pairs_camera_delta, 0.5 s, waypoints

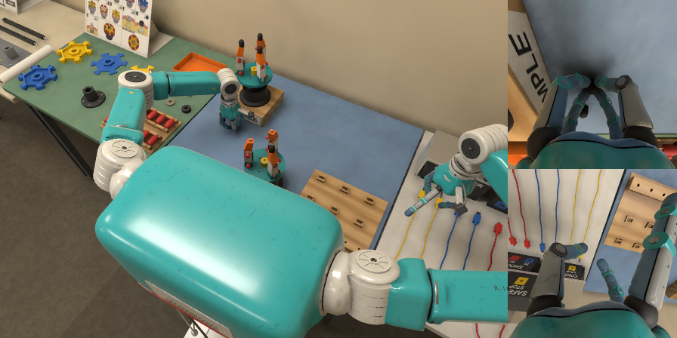R 450 73 798, 2 56 83, -48 -72 50, 24, tips 0 -18 123, 96 0 108, 0 19 124, -96 0 108. L -81 -164 1236, 3 57 82, 22 80 -56, 13, tips 0 13 122, 13 0 122, 0 -13 121, -13 0 122. Base. Camera 932, -2 -57 -82

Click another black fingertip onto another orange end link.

R: position x=+0 y=+0 z=+1 rotation rx=-0.6 ry=-0.4 rz=+0.6 grip=+1 thumb thumb_x=+0 thumb_y=+0 thumb_z=+0 index index_x=+0 index_y=+0 index_z=+0 middle middle_x=+0 middle_y=+0 middle_z=+0 ring ring_x=+0 ring_y=+0 ring_z=+0 | L: position x=+0 y=-10 z=-15 rotation rx=+0.0 ry=-0.2 rz=+0.6 grip=-13 thumb thumb_x=+0 thumb_y=-21 thumb_z=-13 index index_x=-28 index_y=+0 index_z=-20 middle middle_x=+0 middle_y=+28 middle_z=-20 ring ring_x=+28 ring_y=+0 ring_z=-20 | base forward=+0 left=+0 turn_left=+0.0
